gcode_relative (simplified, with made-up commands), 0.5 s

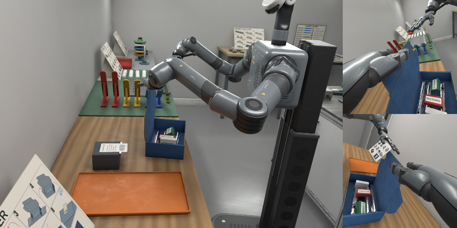R 512 -255 285, 3 42 -91, 54 76 36, 46, tips 71 87 86, 34 144 95, 6 154 101, -22 148 93. L 546 111 286, -13 -40 -91, -57 78 -26, 47, tips 72 -87 86, 33 -143 96, 6 -157 97, -22 -147 93. Base. Camera 429 1306 693, 4 -93 -37, -100 -7 5

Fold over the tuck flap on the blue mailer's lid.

T1 G91 G1 X27.4 Y101.1 Z8.6 A0.1 B7.5 C0.0 S46.1
T2 G91 G1 X-34.7 Y-6.1 Z-33.3 A-0.6 B-9.9 C0.6 S46.7
T2 M100 (ring) 0.4 0.1 -1.0
